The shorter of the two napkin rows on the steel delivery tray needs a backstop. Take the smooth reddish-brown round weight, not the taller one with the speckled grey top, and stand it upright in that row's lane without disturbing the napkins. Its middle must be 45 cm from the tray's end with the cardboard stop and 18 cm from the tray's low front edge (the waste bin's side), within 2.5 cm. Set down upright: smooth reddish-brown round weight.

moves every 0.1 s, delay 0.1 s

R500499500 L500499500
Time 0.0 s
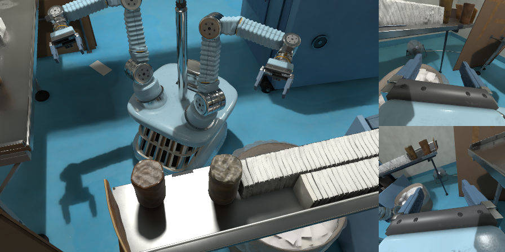C553 R380724505537516408408516465094e431712592 L573725459458522412410505544094e523712540

R500497500 L500497500
R500491500e500492500 L500491500e500492500
R501483500e500483500 L500483500e500483500
R501475500e500476500 L500476500e500476500
R500470500e500475500 L501471500e500475500
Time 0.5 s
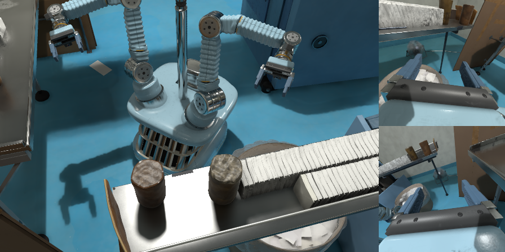C553 R380720505537515408408516465094e431707592 L573721459458522412410505544094e523706540

R500469500e500476500 L501469500e500476500
R500472500e500476500 L500472500e500476500
R500476500e500477500 L500476500e500477500
R500476500e500477500 L500476500e500477500
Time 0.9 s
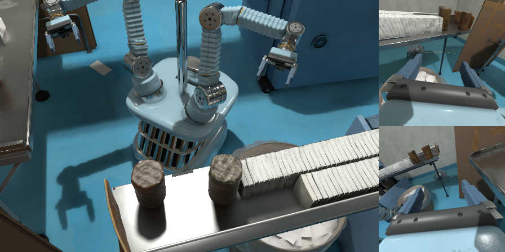C553 R380709505537516408408516465094e431697592 L573710459458522412410505544094e523697540

R500476500e500477500 L501477500e500477500
R500476499e500477500 L500477500e500477500
R500477499e500477500 L500477500e500477500
R501481500e500477500 L500480500e500477500
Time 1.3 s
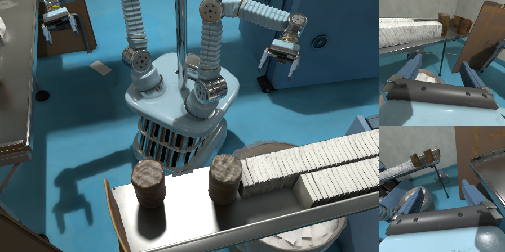C553 R379701505537516408408516465094e431691592 L573703459458522412410505544094e523690540

R501487500e500482500 L501487500e500482500
hold
R500499500 L500499499
hold
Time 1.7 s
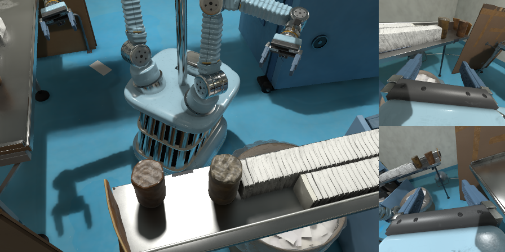C553 R380696505537516408408516465094e431684592 L573697459458522412410505544094e523683540

hold
hold
Le498498495
Le494494485
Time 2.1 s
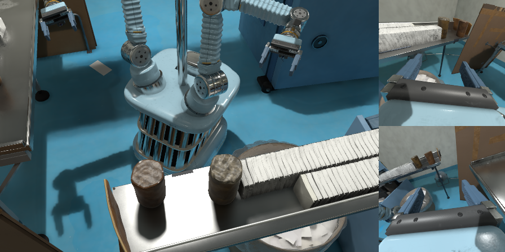C553 R380697505537516408408516465094e431684592 L573697459458522412410505544094e523684540

L500499500e491491476
Le491491472
Le492492471
L495498495500499500500e489495479
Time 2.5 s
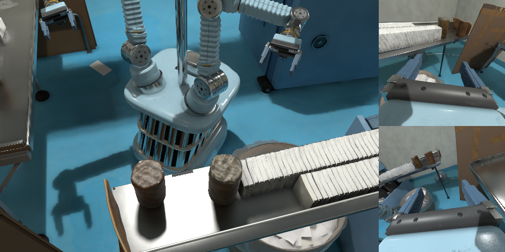C553 R380697505537516408408516465094e431684592 L573697459458522412410505544094e520680530

L486497487501498500500e482499491
L473496477502496500500e472503501
L464496468503494500500e463506504
L458495463503493500500e458508503
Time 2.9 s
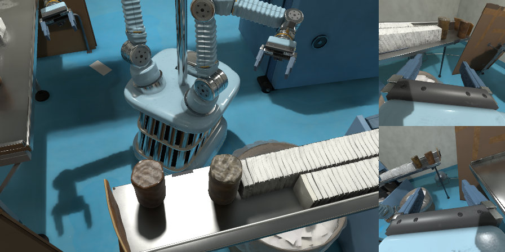C553 R380696505537516408408516466094e431684592 L564697451463525411408505540094e510681528

L456495461503493501500e458509500
L456496461503493501500e459511498
L456496461503493500500e460512497
L456495461502493500500e462513495
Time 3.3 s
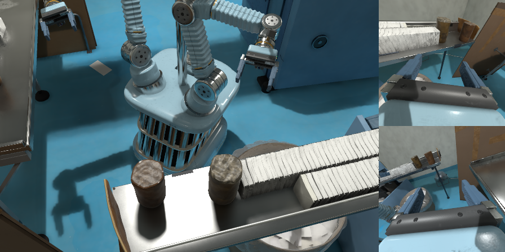C553 R380697505537516408408516466094e431684592 L547695436471528409405503531094e494685527

L456495461502493500500e463514493
L456496461503493500500e464515490
L456496461503493500500e466516488
L456495461503493500500e467516485
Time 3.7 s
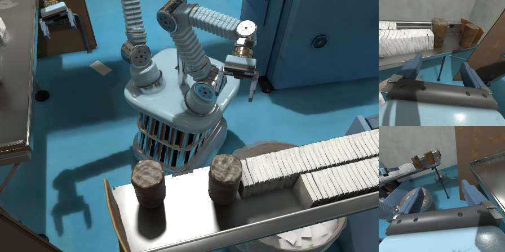C553 R379697505537516408408516466094e431684592 L532694422479532408403502523094e484689524

R501498500 L456494461502493501500e468517483
L456494461502493501500e470518481
L456495461502493500500e472519479
L460495465502494500500e476517479
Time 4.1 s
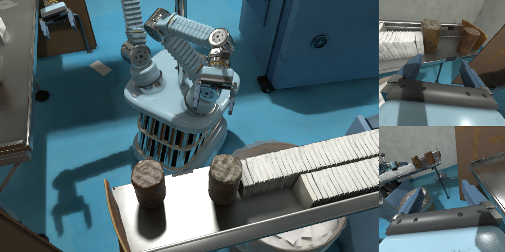C553 R379696505537516408408516466094e431684592 L515693407487535407401501514094e472695517

L468496472502495500500
L479496482
L490497492500498500500
hold
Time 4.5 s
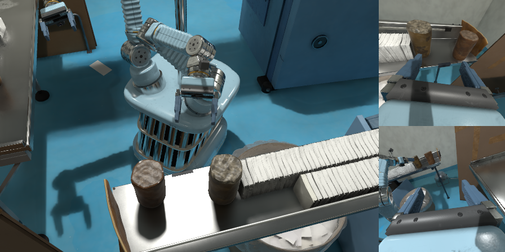C553 R379697505537516408408516466094e431684592 L504692397493538408400501508094e464700510

hold
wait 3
L503497501
hold
L503497501
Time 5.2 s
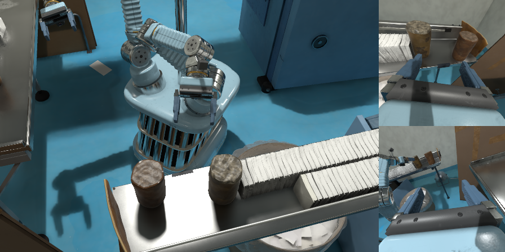C553 R379696505537516408408516465094e431684592 L504692397494537407400501507094e464701510

hold
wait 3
L502495500499501501500
L502487499496502500500e508493505
L503478497493502500500e515488511
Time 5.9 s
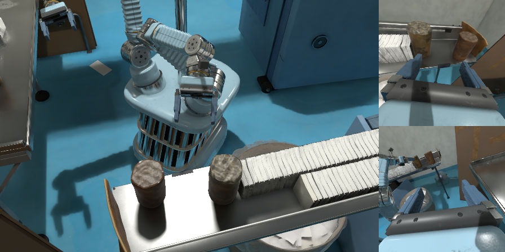C553 R379697505537516408408516465094e431684592 L504691397493536407400500508094e465699510

L504469496490502500500e522483515
L506461495487503500500e530479518
L508454494484503500500e539476520
L510450492483502501500e547474520
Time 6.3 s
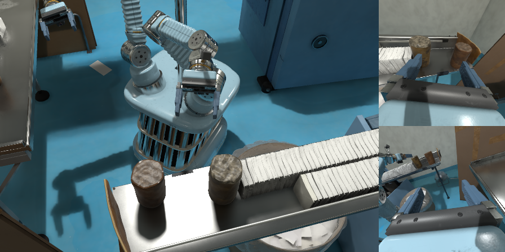C553 R379696505537516408408516465094e431684592 L505681395490525404401502511094e472694515

L513447491482501503500e555473518
L516447490482500505500e562475513
L518450487482498506500e569477507
L519455484484496507500e573481499
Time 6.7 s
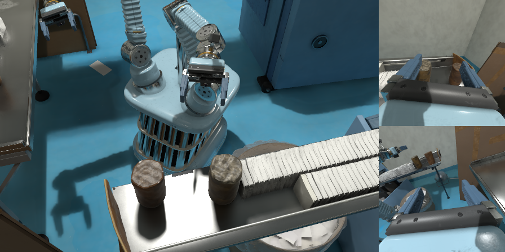C553 R379696505537515408408516465094e431684592 L511659391488500401401502512094e499682522

L519464480487495509500e574485489
L516474476492494510500e573491478
L511487471497493510500e569496467
L503500468502492510500e559501457
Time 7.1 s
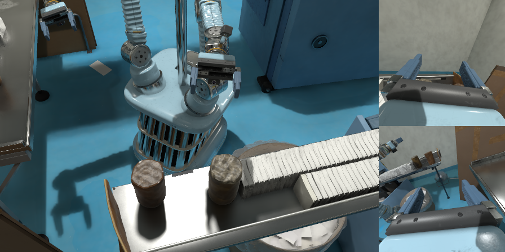C553 R380696505537516408408516465094e431684592 L517647382496484401400492505094e527678515

L494511467505492509500e546505449
L483523468510493507500e535508445
L471533472514495504500e522511443
L461541477517497502500
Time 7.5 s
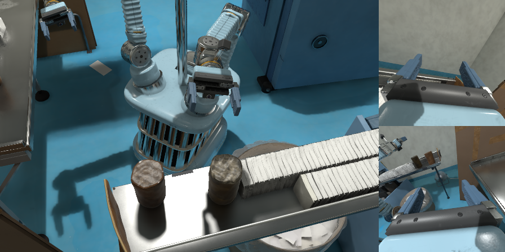C553 R380696505537516408408516465094e431684592 L514653370507494400402481494094e542681495

L454545484519498499500
L450547492520499497500e491515449
L448546499520501495500
L449543506519502494500
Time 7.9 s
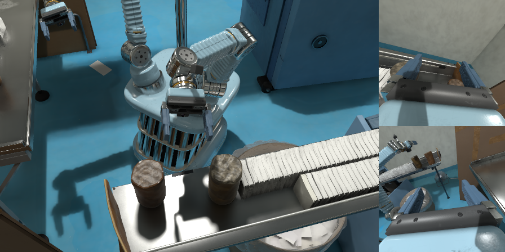C553 R380696505537516408408516466094e431684592 L495671363510519402402485487094e540686475

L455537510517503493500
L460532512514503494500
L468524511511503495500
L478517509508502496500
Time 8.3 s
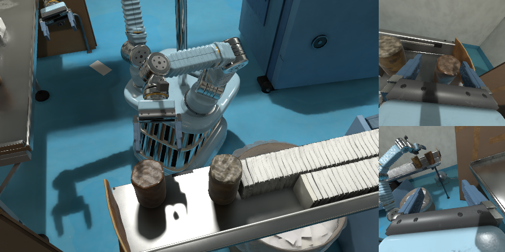C553 R379696505537516408408516466094e431684592 L478686367509539408401496489094e532690465

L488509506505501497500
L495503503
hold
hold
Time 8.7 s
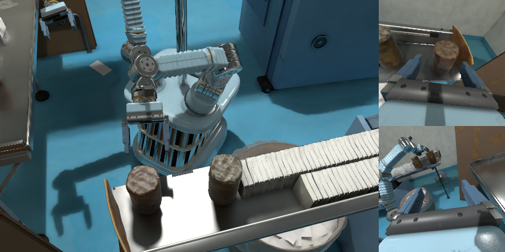C553 R379696505537516408408516465094e431684592 L473689368509544411401500490094e530691463

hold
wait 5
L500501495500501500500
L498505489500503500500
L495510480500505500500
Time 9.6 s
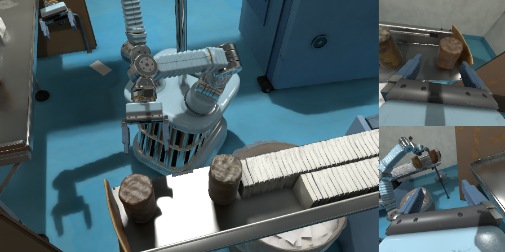C553 R379696505537516408408516465094e431684592 L473690367508544411400500491094e530691462

L493512475500506500500
L492513471500507500500
L492513469500507500500
L494511470499506500500
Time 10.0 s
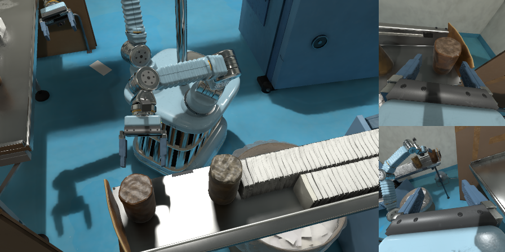C553 R379696505537516408408516465094e431684592 L470695357501544410400500499094e528696456

L495508472499505500500
L496504476
L497502480500502501500
L498500486
